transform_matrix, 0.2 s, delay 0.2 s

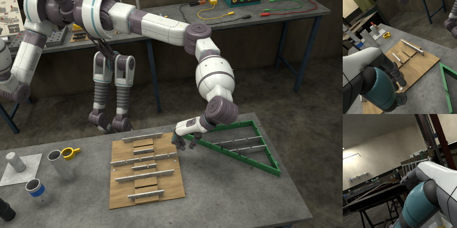R 659 30 487, 39 83 -41, 90 -24 38, 119, tips 21 -14 152, 30 130 154, 6 130 155. L 490 765 82, 1 -6 -100, -26 96 -6, 13, tips 21 -41 153, 33 -75 155, 9 -75 154. Base. Camera 1122 1021 890, -66 -32 -68, -37 92 -8
right matrix: -0.214 0.896 0.389 0.659 0.513 -0.236 0.825 0.030 0.831 0.376 -0.410 0.487; gripper: 0.119; thumb: 0.021 -0.014 0.152; index: 0.030 0.130 0.154; middle: 0.006 0.130 0.155
left matrix: -0.966 -0.256 0.014 0.490 -0.257 0.965 -0.059 0.765 0.001 -0.061 -0.998 0.082; gripper: 0.013; thumb: 0.021 -0.041 0.153; index: 0.033 -0.075 0.155; middle: 0.009 -0.075 0.154
base: 0.000 0.000 0.000

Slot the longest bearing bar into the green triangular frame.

right matrix: -0.214 0.896 0.389 0.659 0.513 -0.235 0.826 0.030 0.831 0.376 -0.409 0.487
left matrix: -0.999 -0.038 0.003 0.502 -0.038 0.997 -0.064 0.739 0.000 -0.064 -0.998 0.082; thumb: 0.022 -0.041 0.153
